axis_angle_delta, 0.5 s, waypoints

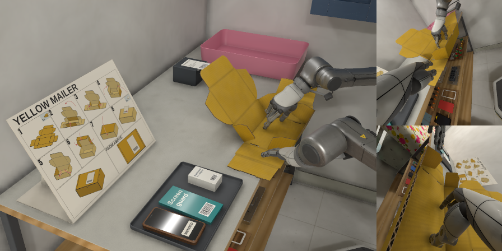R 511 -106 797, 32 -13 -94, 42 91 2, 47, tips 12 8 134, 15 96 135, 7 47 79, -11 44 70. L 361 225 820, 2 -3 -100, -70 71 -4, 40, tips 30 -105 101, 29 -155 104, 5 -166 109, -19 -156 106. Base. Camera 210 1111 1512, 40 -75 -52, -88 -48 2

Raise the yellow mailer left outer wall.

right position: -0.1 -0.3 -0.8; rotation: -0.43 0.84 -0.33 1.4; gripper: 4.7; thumb: 0.0 0.0 0.0; index: 0.1 -0.1 0.0; middle: 0.0 0.0 -0.2; ring: 0.0 0.0 -0.1
left position: -5.4 1.6 -7.0; rotation: -0.72 -0.69 -0.01 8.4; thumb: 0.0 0.0 -0.1; index: 0.0 0.0 0.0; middle: 0.0 0.0 0.0; ring: 0.0 -0.1 0.0
base: 0.0 0.0 0.0
